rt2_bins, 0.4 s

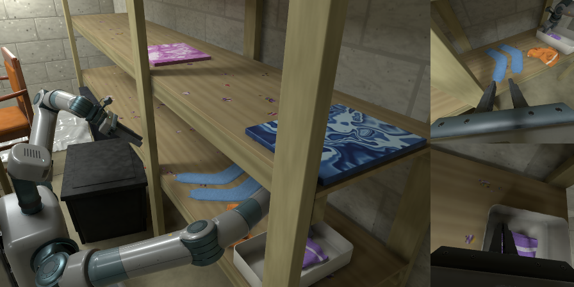R 854 -472 23, 42 -16 -89, -7 -99 15, 4. L 489 155 232, 70 -31 -64, -40 -92 0, 36. Base. Camera 66 -1037 878, 49 73 -47, 83 -56 0

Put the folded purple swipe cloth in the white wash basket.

0 128 126 150 135 128 133 183 128 128 128 128 128 128 184 128 128 128
